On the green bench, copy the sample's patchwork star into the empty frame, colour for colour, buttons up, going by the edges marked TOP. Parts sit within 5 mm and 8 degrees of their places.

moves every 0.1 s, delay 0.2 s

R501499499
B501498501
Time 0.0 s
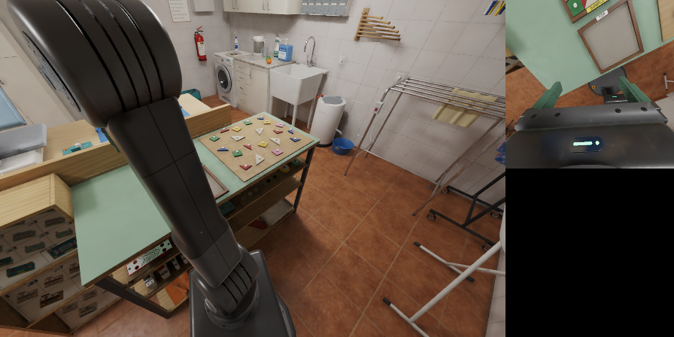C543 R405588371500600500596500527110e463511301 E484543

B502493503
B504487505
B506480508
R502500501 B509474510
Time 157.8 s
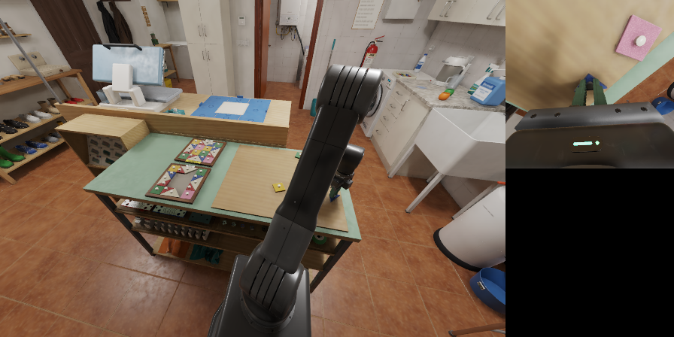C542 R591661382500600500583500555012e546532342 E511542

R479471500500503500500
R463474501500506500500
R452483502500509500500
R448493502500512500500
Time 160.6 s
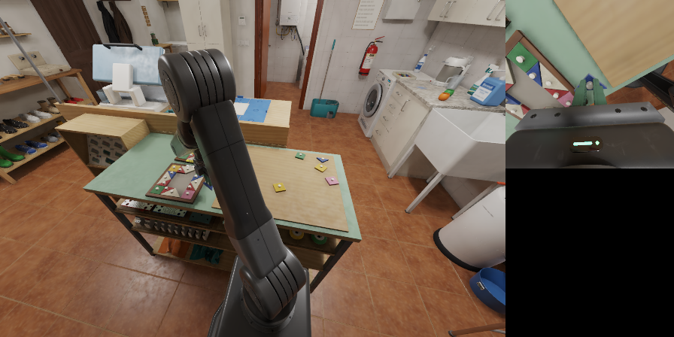C542 R447648390500600500572500430012e474524330 E511542

R448503502500511501500
R452506502501508501500
R466513501
R481518500500501501500
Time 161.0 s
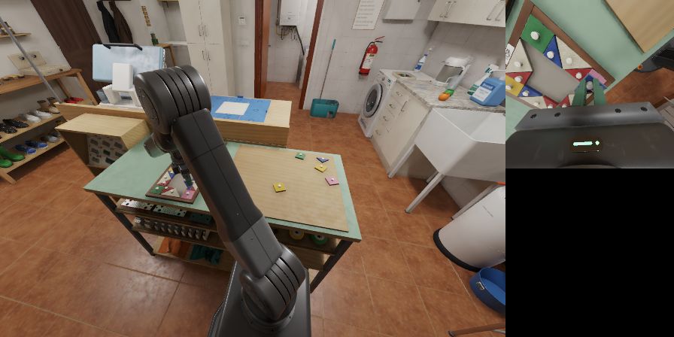C542 R421649391501600500555499417012e459533332 E511542

R493512500
hold
hold
hold
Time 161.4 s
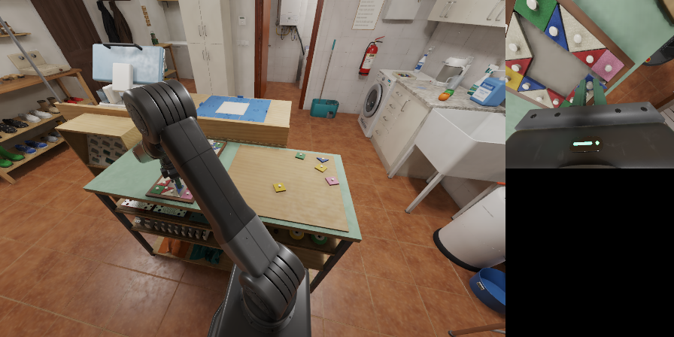C542 R413655391500600500553500416012e455537333 E511542

hold
R502500500
hold
R502499499
hold
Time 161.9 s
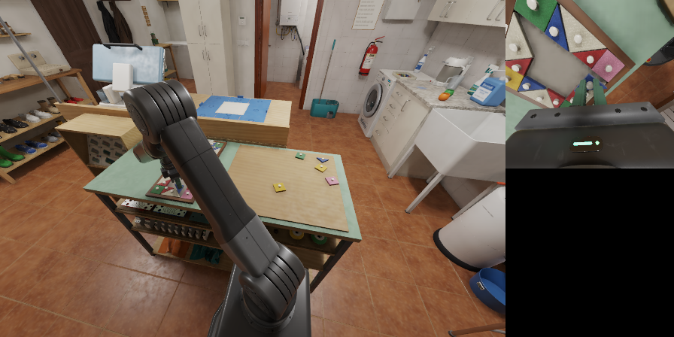C542 R413655392500600500554500416012e455537334 E511542

hold
hold
R501504500
R501509500
R500512500
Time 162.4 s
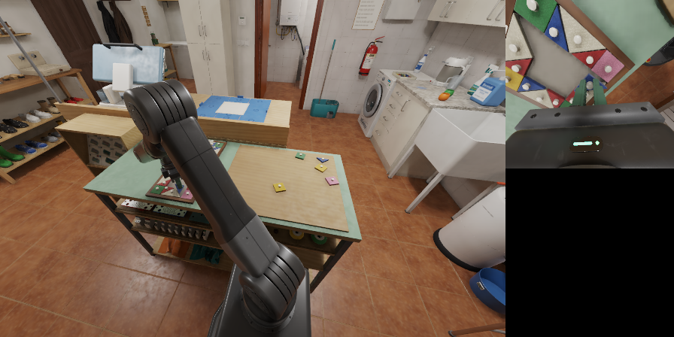C542 R413656392500600500554500416012e455537334 E511542

R500511499
R501507497
R502504495
R502503496
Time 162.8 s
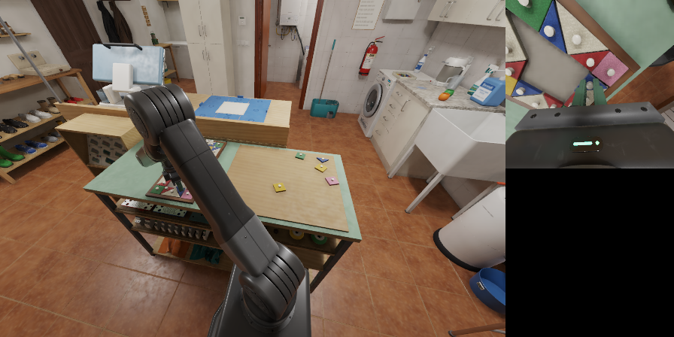C542 R413660391500600500554500416012e453539335 E511542

R501503498
hold
hold
R501500499500500500516
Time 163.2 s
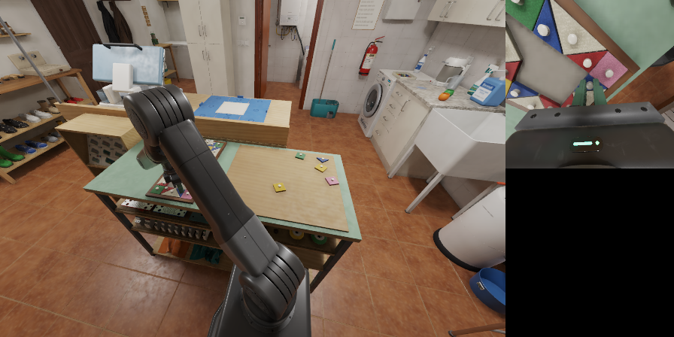C542 R413662391500600500554500416012e453539335 E511542

hold
hold
hold
hold
hold
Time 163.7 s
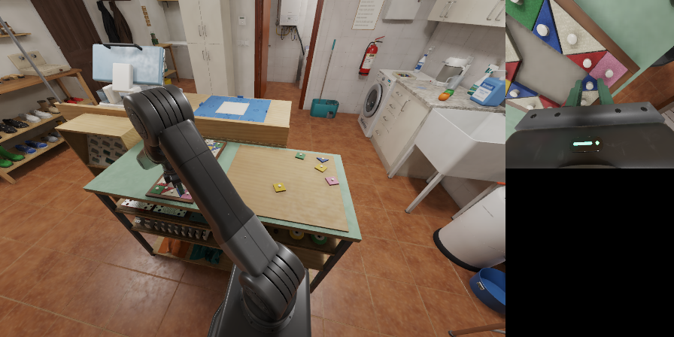C542 R414662390500600500554500416028e452540335 E511542

R502486500
R505474501
R518468505
R534471509500501500500
R545481513500502500500
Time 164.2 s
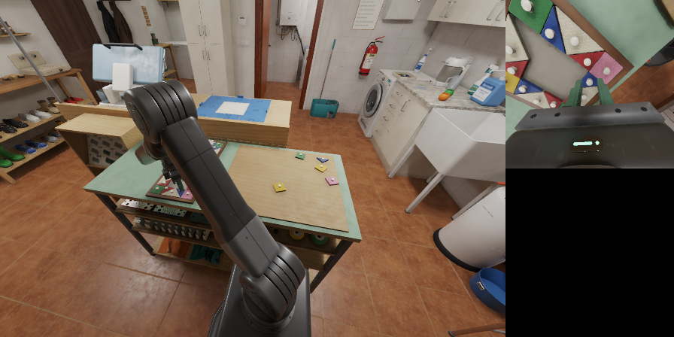C542 R415655391500600500554500416028e455537334 E511542

R551492515500502500500
R552498516500502500500
R553499516
R553499516500502499500
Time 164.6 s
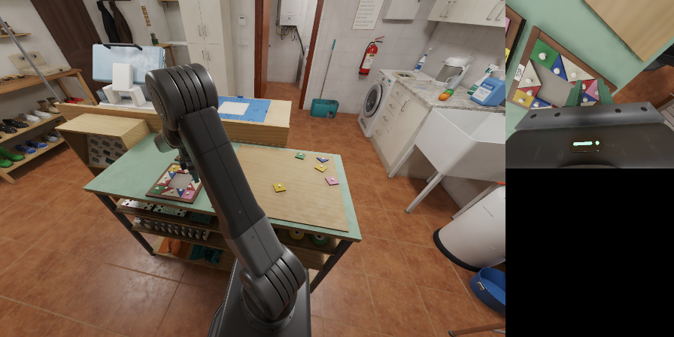C542 R438648398499600500551500414028e469529335 E511542

R553499515500503499500
R553500515
R553499516501502500500
R553499516501502500500
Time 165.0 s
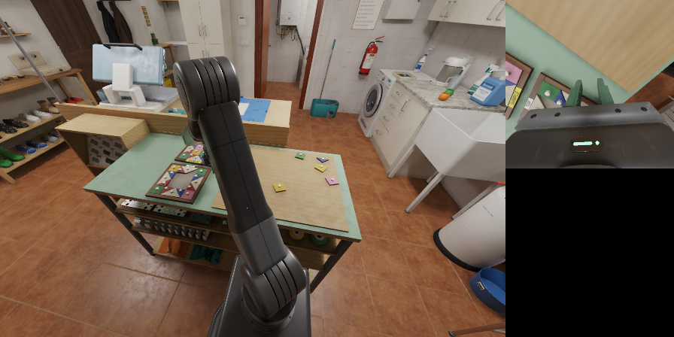C542 R461648405500600500549500413028e480527339 E511542

R553499516500502500500
R553499515500502499500
R553499515500503499500
R552499515
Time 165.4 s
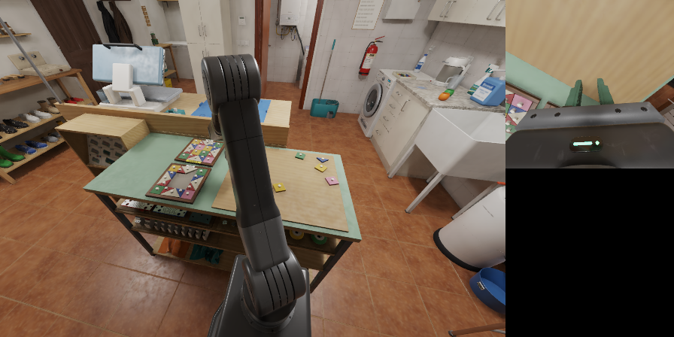C542 R484648412499600500546500411028e490528344 E511542

R552500516501502500500
R553500516501502500500
R553499515500502499500
R552499515500502499500
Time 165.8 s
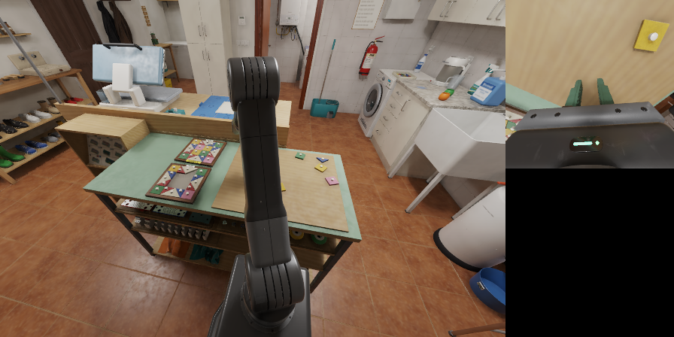C542 R504648419499600500543500410028e498529348 E511542

R552499515500503499500
R553499516
R552499516501502500500
R552500515501502500500
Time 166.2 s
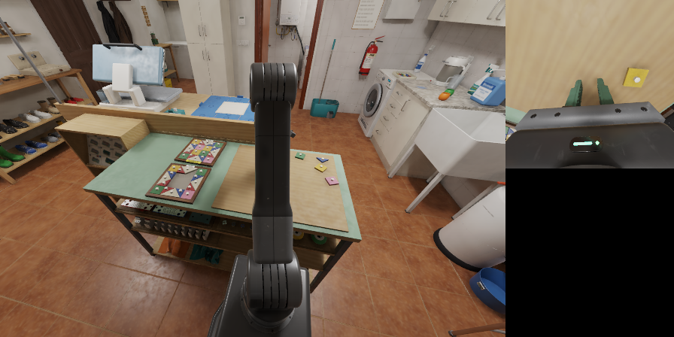C542 R530648427500600500540500408028e512534355 E511542

R552500515500502500500
R552499516500502499500
R552499516500502499500
R552499515500502500500
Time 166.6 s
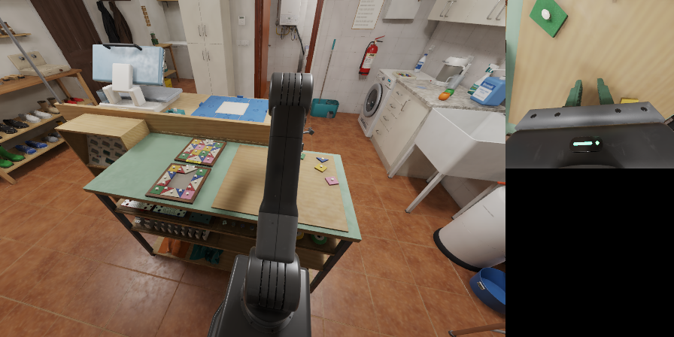C542 R550648433499600500537500407028e521539359 E511542

R552500515501503500500
R552500516
R552499516500502499500
R551501515
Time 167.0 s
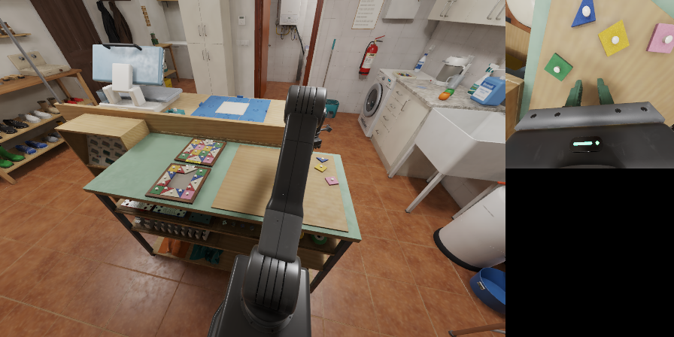C542 R577648441499600500533500406028e536551367 E511542

R548504514
R536510511501501500500
R521514506
R509509502
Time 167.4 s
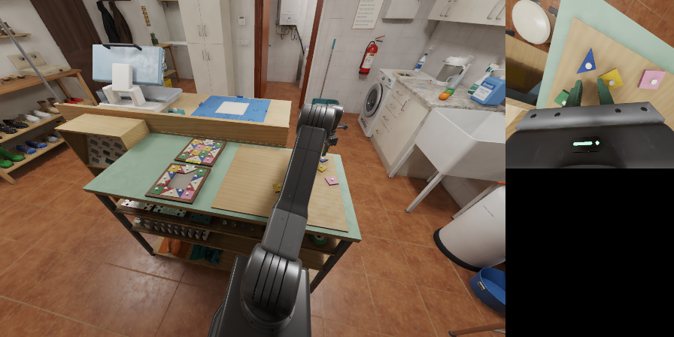C542 R597651447499600500532500405028e547567373 E511542

R502502500
hold
hold
hold
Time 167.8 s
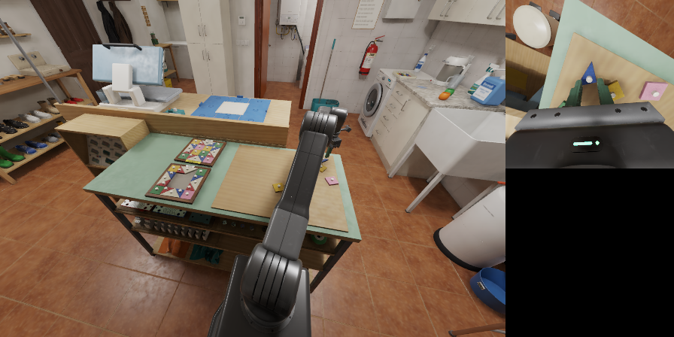C542 R599653448499600500531500405028e549570374 E511542

hold
R497499499
hold
hold
hold
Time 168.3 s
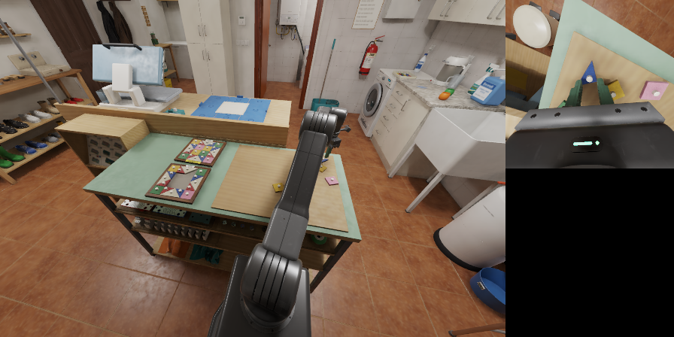C542 R599653448500600500531500405028e548569374 E511542

R499503500
R499507500
R499511499
R499512499
R499511499
